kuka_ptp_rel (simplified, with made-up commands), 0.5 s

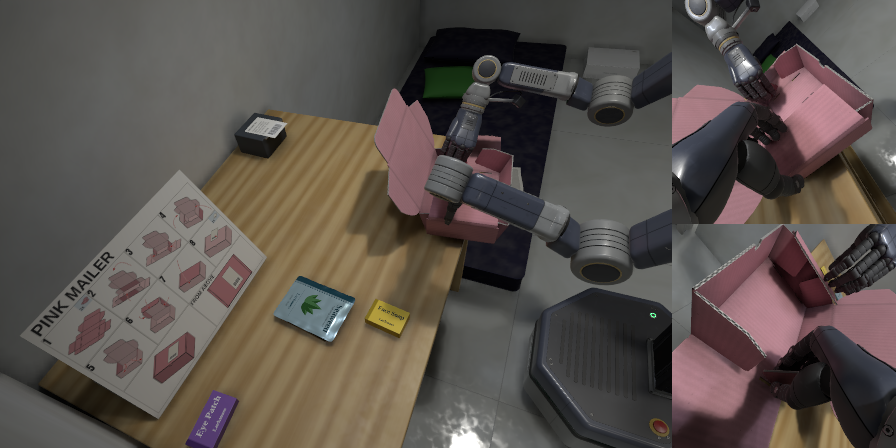R joints 15 45 -21 55 53 -86 -95, 595 -137 819, 24 3 -97, -7 100 1, 8, tips 15 33 125, 21 54 126, 4 58 126, -12 60 122, -28 61 109. L joints -2 46 5 65 37 -103 -82, 564 94 885, 9 -3 -100, 0 100 -3, 60, tips 15 -10 124, 21 -88 125, 4 -83 125, -13 -84 122, -27 -86 109. Torso joints 566. Base. Camera 474 750 1613, 34 -56 -76, -91 -38 -14

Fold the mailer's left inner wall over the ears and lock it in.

R: PTP_REL {A1 -1.25, A2 0.63, A3 -0.17, A4 -6.64, A5 0.00, A6 1.19, A7 -1.36}
R: GRIP(0.0)
R: SET_thumb({thumb_x 2.8, thumb_y 29.3, thumb_z -13.5})
R: SET_index({index_x -0.9, index_y -16.3, index_z -7.4})
R: SET_middle({middle_x 1.0, middle_y -9.1, middle_z -4.5})
R: SET_ring({ring_x 0.0, ring_y -6.6, ring_z 0.1})
R: SET_little({little_x -0.1, little_y -6.7, little_z 0.1})
L: PTP_REL {A1 0.43, A2 -7.27, A3 5.40, A4 4.03, A5 8.00, A6 8.66, A7 -7.19}
L: GRIP(57.6)
L: SET_index({index_x 0.0, index_y 3.0, index_z 0.7})
